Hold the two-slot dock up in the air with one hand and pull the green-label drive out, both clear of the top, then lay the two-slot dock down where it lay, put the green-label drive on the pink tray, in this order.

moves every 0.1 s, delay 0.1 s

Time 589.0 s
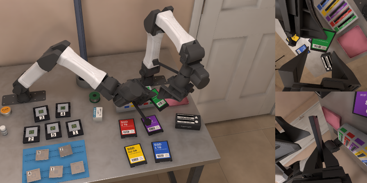C545 R535747494566530569455589504006 L538742487473596490563525574074

L496505501501501500500
hold
L500501500
hold
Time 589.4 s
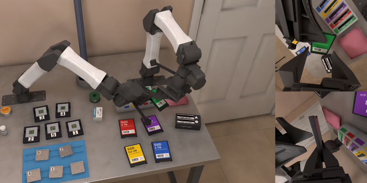C545 R535747494566530569455589504006 L537743488473596491564525573074

L500501500
L500504499499500499500
L500508499
L499511498499500499500
L498513497499500499500
L498513498499500499500
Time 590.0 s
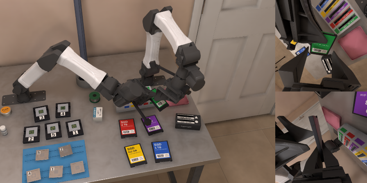C545 R535747494566530569455589504006 L536745487474596490564525573074

L498511499
L498509499
L499506499
hold
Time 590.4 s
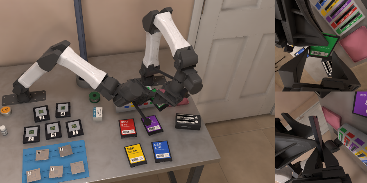C545 R535747494566530569455589504006 L535750486474596489564526572074

hold
L500501500500500500460
L500501500500500500460
L500501500500500500460
